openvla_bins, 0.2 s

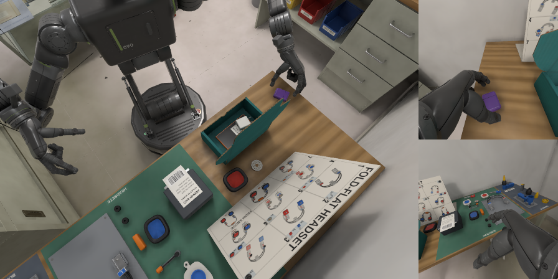R -382 32 629, 72 24 65, 0 94 -35, 96, tips 15 -12 123, 24 105 124, 6 106 125, -10 40 66, -22 39 60. L 291 -201 849, -22 73 64, -89 -42 18, 79, tips 15 0 125, 24 -93 126, 7 -94 125, -10 -40 66, -21 -39 60. Base. Camera 1581, -2 -35 -94

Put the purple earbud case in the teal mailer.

128 128 128 128 128 128 255 128 128 128 128 128 128 128 128 128 128 128 128 128 128 128 130 131 140 128 127 126 189 128 127 128 128 130 128 128 130 128 128 128 128 128 128 128 128 128 128
